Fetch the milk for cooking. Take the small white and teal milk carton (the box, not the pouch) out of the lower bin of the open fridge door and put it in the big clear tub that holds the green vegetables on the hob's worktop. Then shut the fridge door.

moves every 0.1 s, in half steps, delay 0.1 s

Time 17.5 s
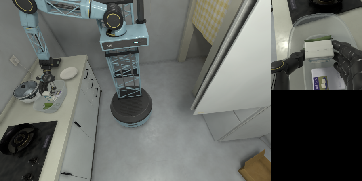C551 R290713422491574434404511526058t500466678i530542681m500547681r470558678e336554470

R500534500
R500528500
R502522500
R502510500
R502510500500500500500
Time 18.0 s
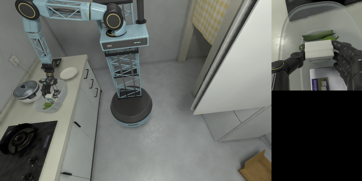C551 R290721422490574434404510526058t500466678i530542681m500547681r470558678e335559471

hold
hold
Rt500477500i500518500m500516500
Rt500472500m500518499
Rt500469500i500518500m500518499
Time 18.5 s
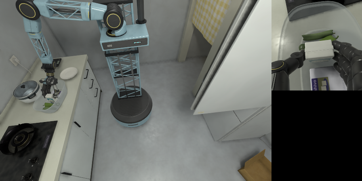C551 R290721422490574433404510526060t500465678i530543681m500548681r470558678e334559471

Rt500476497i500511498m500508498
Rt500492497i500502498m500498499
Rt500501498i500499498m500495499
Rt500507498i500497499
Rt500510497m500497499
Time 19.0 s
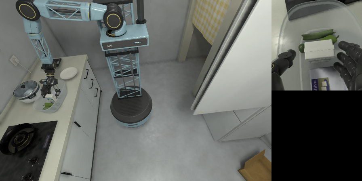C551 R290722422490574434404510526102t500436676i530560679m500561679r470558678e334560470

R500500500t500505499
Rt500500501
Rt500497501i500500499
Rt500498501
R500492500
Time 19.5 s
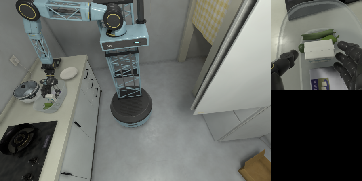C551 R290722422490574434404510526093t500442676i530558678m500558678r470558678e334560470

R500462502
R503426506
R503404506e527414503
R504400503e531412504
R508398497e536410500
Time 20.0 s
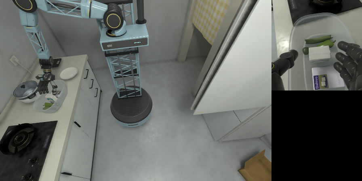C551 R290704423490574434404510526094t500441676i530558678m500558678r470558678e339544471

R517396488e543408493
R535402474e547412486
R554416463e548418482
R573440451500496500500e544432480
R586460443500494500500e539446477
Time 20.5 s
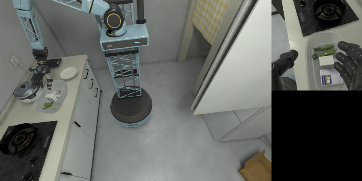C551 R299682417490575434404510526094t500441676i530558678m500558678r470558678e349525468

R593472438502494498500e537456473
R593476440502494498500
R595480438
R597482440500496500500
R597484438502494500500
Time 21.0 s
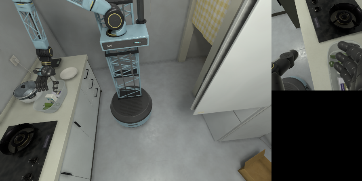C551 R325675400493575435403510522094t500441676i530558678m500558678r470558678e361511459

R597486438502494500500
R597488438502494500500
R597488438
R597488438500494500500
R597488438
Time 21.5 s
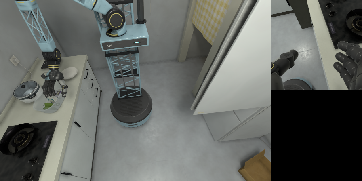C551 R350672384495576435402509517094t500441676i530558678m500558678r470558678e371505447

R595488438502496500500
R597490438502494500500
R597490438
R597490438500496500500
R597490438502496500500
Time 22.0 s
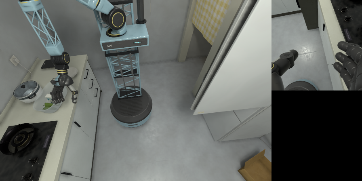C551 R375669367498577436401509514094t500441676i530558678m500558678r470558678e385501432

R597492438502494500500
R597492438
R597492438500496500500e572492445
R597492438500494500500e576492448
R597492438502494500500e575494454
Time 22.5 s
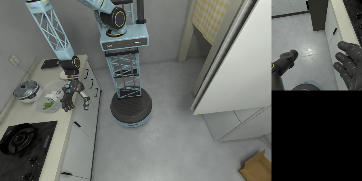C551 R398667353500578437401509510094t500441676i530558678m500558678r470558678e398500420

R597492438502496500500
R597492438500496500500
R599492437500496502500
R597492438500496502500
R597492438502494500500
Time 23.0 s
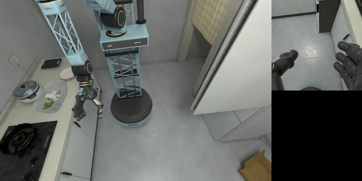C551 R426665335503578438401508506094t500441676i530558678m500558678r470558678e422498407

R597494440502494500500
R595494438
R592494442500496500500
R560494464
R521496487
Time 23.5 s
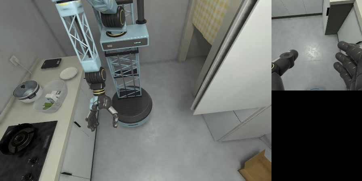C551 R449664321505579439400508502094t500441676i530558678m500558678r470558678e438499401

hold
hold
R502500500
R502500500500498502500
R504500498
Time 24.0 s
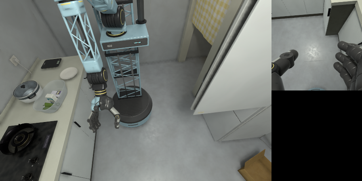C551 R449664321505579439400508502094t500441676i530558678m500558678r470558678e438499401

R511500493502494504500
R519500488505490505500
R524498483505488507500
R532498480507486509500e518500496
R539498477507482509500
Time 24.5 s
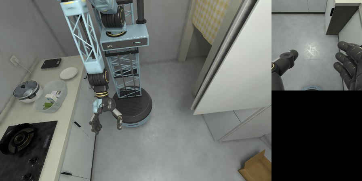C551 R453664318506581442400503494094t500441676i530558678m500558678r470558678e442500401

R547496476509478511500
R555492473509474511500e528502497
R567490474509470511500e526502497
R573488475511468511500e528502495
R583484474511466511500
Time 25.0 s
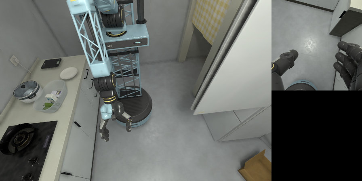C551 R467663311510586451404495472094t500441676i530558678m500558678r470558678e448500399

R596480476511462509500
R602478481511458507500e536504498
R607472485511456505500e538504497
R622464489512452502500
R628460494512450502500e540504499
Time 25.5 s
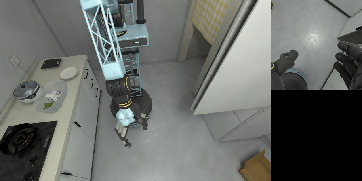C551 R496656306520592467424493436094t500441676i530558678m500558678r470558678e460501398

R629458502510450501500e542504501
R632452510508448497500e540504501
R633446516507448493500e538504501
R632444522507448491500e536506502
R630440528507448489500e536506502
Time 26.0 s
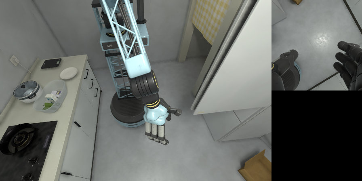C551 R530643309534593486461500408094t500441676i530558678m500558678r470558678e472502399

R627436533505448489500e534504502
R622434537504448487500e535504504
R614434542502450486500e533506504
R604436544502454484500e529504505
R596436543502456484500e527504505
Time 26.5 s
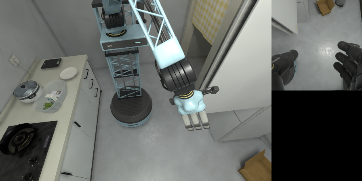C551 R559628318544590504502504400094t500441676i530558678m500558678r470558678e480503400

R584440542502460484500e527504503
R574446541502464486500e523504503
R563452539500470486500e519504504
R553458534501474488500e514504502
R542464527501478490500e512504502
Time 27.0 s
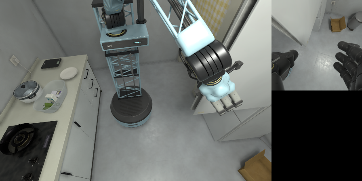C551 R580613330551583521536502407094t500441676i530558678m500558678r470558678e487503402

R531472522501484492500e510502501
R520482514501488494500e506502501
R509490507
hold
hold
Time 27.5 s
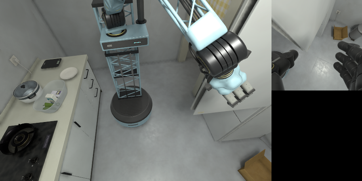C551 R585608334552581526545500411094t500441676i530558678m500558678r470558678e489503402

R536500512
R571500523
R591500533
R583500536
R558498547
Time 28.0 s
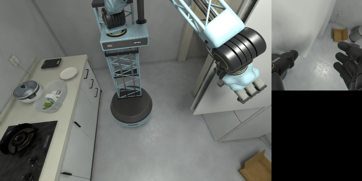C551 R600608338552581527545501411094t500441676i530558678m500558678r470558678e495506403

R536500562
R519498570
R509498573498502498500
R499498577t500499500
R496500579
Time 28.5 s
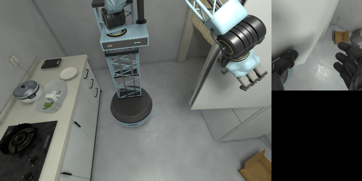C551 R607608355553581526544500410093t500442676i530558678m500558678r470558678e498501410

R495500589
R496500601t500498500
R499498609502502500500
R501498609t500497500e493460557
R505500608
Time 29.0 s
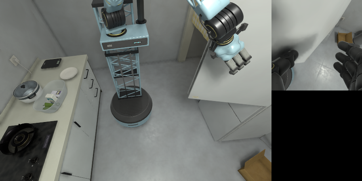C551 R607608380554581525543500410093t500442676i530558678m500558678r470558678e494490422

R511500607500500502500t500499500
R517500609
R521498606t500501500
R527500605500500500500
R533500603
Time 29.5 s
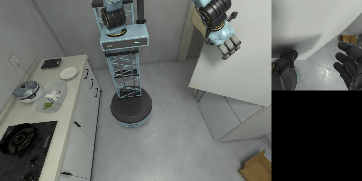C551 R612608410553581525543500410094t500441676i530558678m500558678r470558678e494481437

R537500602
R543498602500502500500
R548498597t500499500
R550500597
R556500592
